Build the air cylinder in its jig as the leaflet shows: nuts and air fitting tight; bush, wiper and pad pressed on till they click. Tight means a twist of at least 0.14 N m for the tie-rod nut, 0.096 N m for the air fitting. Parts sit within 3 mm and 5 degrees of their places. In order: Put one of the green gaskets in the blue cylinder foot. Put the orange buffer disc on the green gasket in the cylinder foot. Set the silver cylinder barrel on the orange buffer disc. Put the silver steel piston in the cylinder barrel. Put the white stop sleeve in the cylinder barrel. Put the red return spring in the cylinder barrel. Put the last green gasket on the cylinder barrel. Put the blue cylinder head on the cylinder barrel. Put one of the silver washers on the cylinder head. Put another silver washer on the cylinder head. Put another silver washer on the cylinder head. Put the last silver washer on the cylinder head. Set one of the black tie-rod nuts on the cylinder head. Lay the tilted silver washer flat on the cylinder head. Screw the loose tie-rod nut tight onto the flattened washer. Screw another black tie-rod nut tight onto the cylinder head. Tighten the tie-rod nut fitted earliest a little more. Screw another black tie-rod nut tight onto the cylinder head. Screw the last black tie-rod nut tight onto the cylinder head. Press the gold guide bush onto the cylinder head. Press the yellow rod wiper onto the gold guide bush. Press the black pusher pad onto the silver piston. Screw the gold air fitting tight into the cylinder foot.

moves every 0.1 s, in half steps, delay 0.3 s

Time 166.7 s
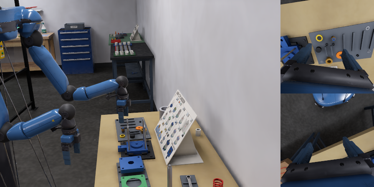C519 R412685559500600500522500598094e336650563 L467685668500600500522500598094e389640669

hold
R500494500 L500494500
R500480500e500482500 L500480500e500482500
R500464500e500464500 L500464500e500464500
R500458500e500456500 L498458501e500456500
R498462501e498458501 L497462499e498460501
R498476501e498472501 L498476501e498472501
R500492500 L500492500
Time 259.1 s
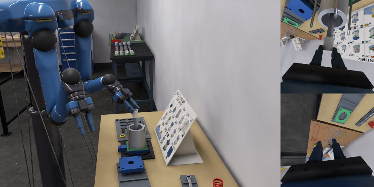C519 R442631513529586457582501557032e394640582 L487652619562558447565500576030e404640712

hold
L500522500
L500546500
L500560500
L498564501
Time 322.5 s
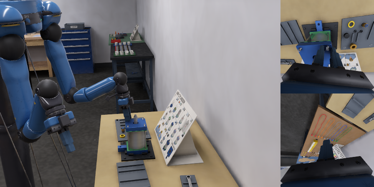C519 R433631480536586463572500569000e375640541 L476669629514599498518500598022e396639653

L502468499
L500488500
L500498500
hold
L501500502
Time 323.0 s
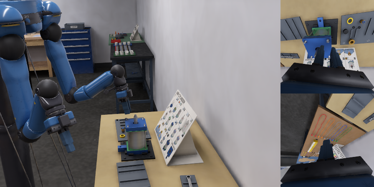C519 R433631480536586463572500569000e375640541 L476658630520598496518501598022e398638653

L502506518500498500500
L503516538498496501500
L506528565499494503500
L511536586500492504500
L510538596499488506500
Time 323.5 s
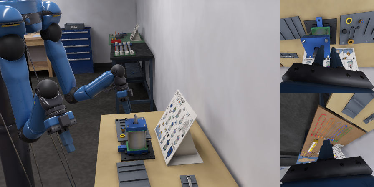C519 R433632480536586463572500569000e375640541 L477660634519598496516501599022e397639654

L508540597499486506500
L510540596500486504500
L510540596502484506500
L511538598500482507500
L511538598500482507500
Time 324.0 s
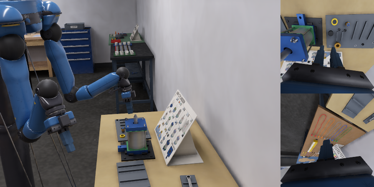C519 R433631480536586463572500569000e375640541 L479669656515599496507503600022e395639659

L511540598502484506500
L509540599503484508500
L509538599503482508500
L511538598502482506504
L511538598502484506500
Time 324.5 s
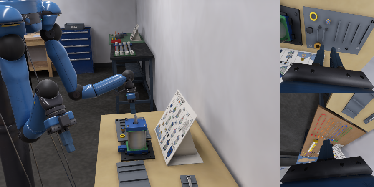C519 R433631480536586463572500569000e375640541 L482682686508600498489503599022e402637666

L511538598503486505500
L512538595503488505500
L512536592502490503497
L510528577502492503500
L505520556501494502500
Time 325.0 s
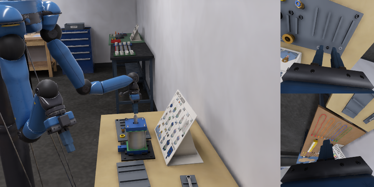C519 R433631480536586463572500569000e375640541 L484692710502600499476501597026e410633675

L505510530
L501502509
hold
hold
hold
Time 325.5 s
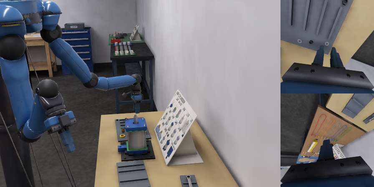C519 R433631480536586463572500569000e375640541 L486698726500600500470500595023e419626685

hold
L502518499
L502536499
L499546498
L499546498
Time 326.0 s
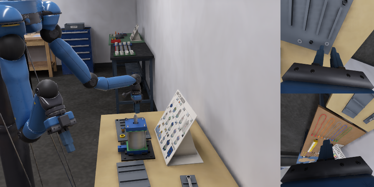C519 R433631480536586463572500569000e375640541 L486699726500600500470500595023e419626685

L500536500
L500522500
hold
hold
L500504500
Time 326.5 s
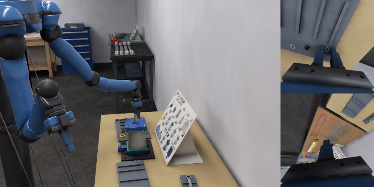C519 R433631480536586463572500569000e375640541 L486710725500600500470500595023e421624687

L500504500501500502497
hold
hold
hold
L498504501500500500497
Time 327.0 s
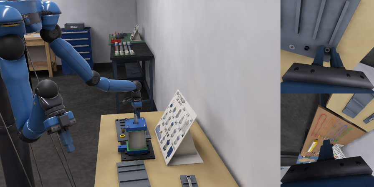C519 R433632480536586463572500569000e375640541 L486710725500600500470499595023e422624687

hold
L498504501500498500497
hold
L498504501500500500497
hold
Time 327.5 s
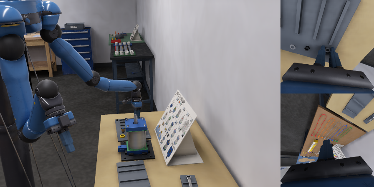C519 R433632480536586463572500569000e375640541 L486710725500600500470500595014e422624687

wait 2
L500490500
L500476496
L502466482500502500497
L503464465500504500500
L506456443500504500500
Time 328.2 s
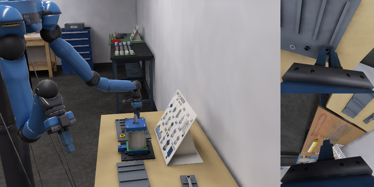C519 R433632480536586463572500569000e375640541 L486708725500600500470500595014e420625686

L506450425500504500500
L508446414500506500500
L509446411500506500500
L509448411500506500500
L511450410498506501500
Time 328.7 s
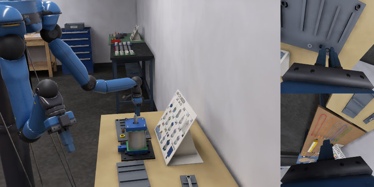C519 R433631480536586463572500569000e375640541 L488696711500600500473500596014e415631676

L509450408498506501500
L509450408498508501500
L509452408498508501500
L511454407500506500500
L510456405500506500500
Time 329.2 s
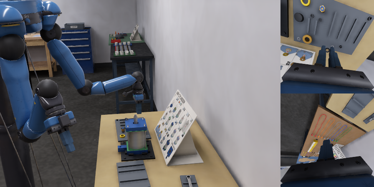C519 R433631480536586463572500569000e375640541 L490682686500600501479499598014e413633667

L510456405498506501500
L511458407499506498500
L512460404498506497500
L512464404498506494500
L511470407498506494500
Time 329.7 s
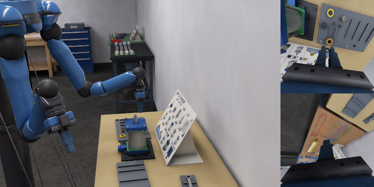C519 R433631480536586463572500569000e375640541 L493669660501600501485499599014e416632659

L508484421499506498500
L506496439499504503500
L504508462499502506500
L500516481500502507500
L498512494
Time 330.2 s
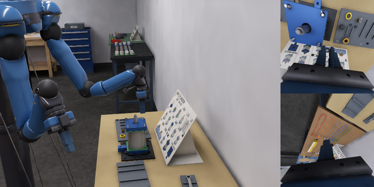C519 R433632480536586463572500569000e375640541 L496662636504600500491500600014e420629650

L499504498
hold
hold
hold
hold
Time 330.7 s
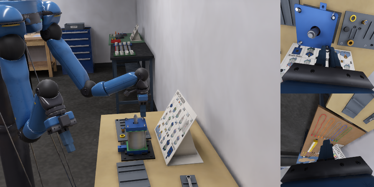C519 R433631480536586463572500569000e375640541 L496665632500600501492500600014e422628649

L497504499
L497508499
L497508499
L497508499
L500508500
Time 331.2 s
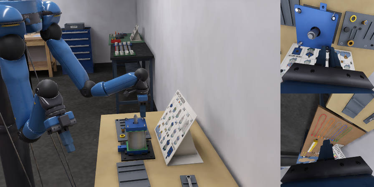C519 R433632480536586463572500569000e375640541 L496666632500600500492500600014e421629649

L500508500
L500508500
L500512500
L500500500
hold
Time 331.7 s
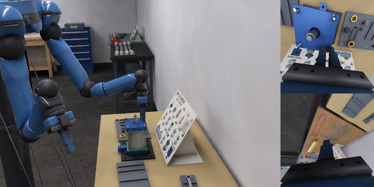C519 R433631480536586463572500569000e375640541 L496667632500600500492500600014e421629649

hold
hold
hold
hold
L501500502
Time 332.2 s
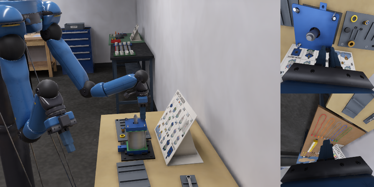C519 R433632480536586463572500569000e375640541 L496668632500600500492500600014e421629649

L503502501
L501502502
L499502503
L498502504
L497502502
L496502500
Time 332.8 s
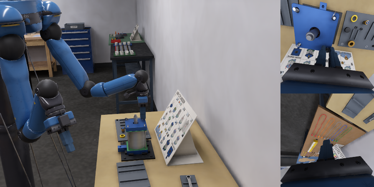C519 R433631480536586463572500569000e375640541 L496668632500600500492500600014e421629649

L494502499
L496502498
hold
L499502498
L500502500
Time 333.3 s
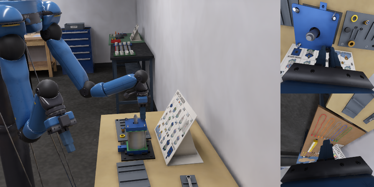C519 R433632480536586463572500569000e375640541 L496668632501600500492500600014e420629649

hold
L501502502
hold
L498502501
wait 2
L501502502
L503502501
L502502503
L500502504
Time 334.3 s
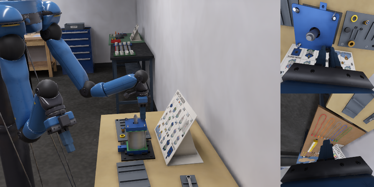C519 R433631480536586463572500569000e375640541 L496668632500600500492500600014e421629649

L498502504
L495502503
L494502502
L492502498
L493502497
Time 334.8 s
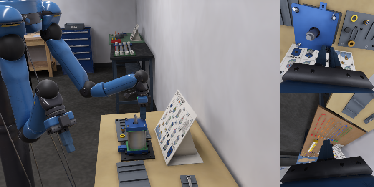C519 R433632480536586463572500569000e375640541 L496668632500600500492500600014e421629649

L498502497
L502502496
L506502498
L506502501
L505502504
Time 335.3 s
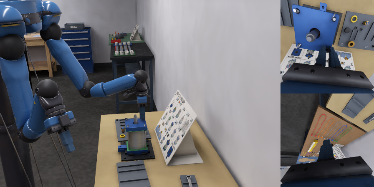C519 R433631480536586463572500569000e375640541 L496668631500600500492500600014e420629649

L501502502
L498502501
L496500500
hold
hold
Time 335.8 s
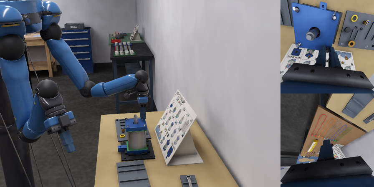C519 R433632480536586463572500569000e375640541 L496668632500600500492500600014e421629649

L496484500
L496472500
L500478500
L500492500
hold
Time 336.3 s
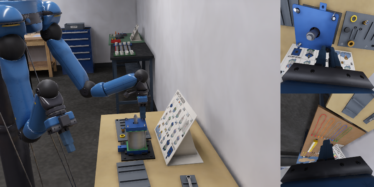C519 R433631480536586463572500569000e375640541 L496665632500600500492500600014e421629649

hold
L507492493
L514482481
L524480463
L528484448
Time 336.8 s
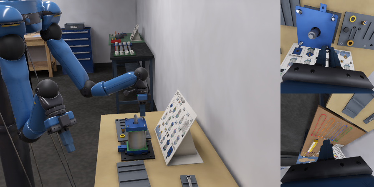C519 R433631480536586463572500569000e375640541 L496663631500600500492500600014e422628649

L518488436
L499494429
L470502439
L445508455
L437514472497500499500
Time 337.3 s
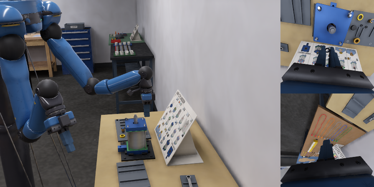C519 R433632480536586463572500569000e375640541 L501660618500600501492499600014e428623643

L442518485
L462522496
L483522499
L497514499501500502500
hold
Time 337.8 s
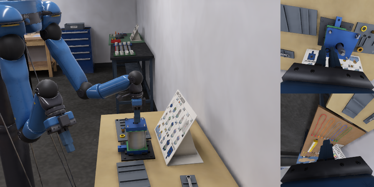C519 R433631480536586463572500569000e375640541 L487664609501600500492500600014e417629641

L500500500
hold
hold
hold
hold
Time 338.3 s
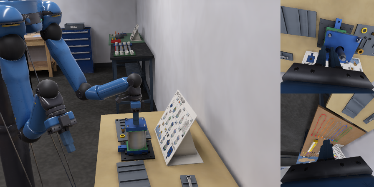C519 R433632480536586463572500569000e375640541 L487666609500600500492500600014e417629641

L498500501
hold
hold
L500498500
hold
L500502500
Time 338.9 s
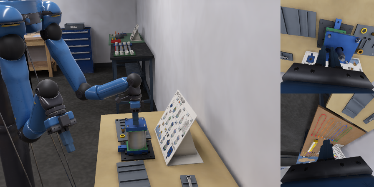C519 R433632480536586463572500569000e375640541 L486666609500600500492500600014e417630641

L500506500
L500510500
L502510499
L502510499
L502510499
L500508500
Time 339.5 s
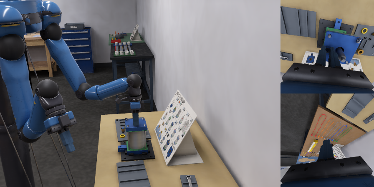C519 R433632480536586463572500569000e375640541 L486667609500600500492500600014e416630641

hold
hold
hold
L500498500500500500507
L500500500
